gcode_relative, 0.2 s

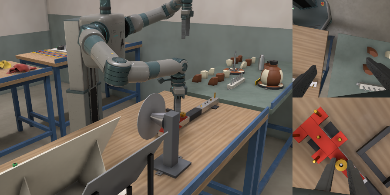R 542 -268 62, 0 0 -100, -38 93 0, 29. L 447 376 370, 0 0 -100, 0 100 0, 128. Base. Camera 830 -1604 648, -30 89 -33, 95 31 -1

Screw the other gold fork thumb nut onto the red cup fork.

T1 G91 G1 X-0.1 Y-0.4 Z0.2 A-0.1 B0.1 C-1.9 S0.0
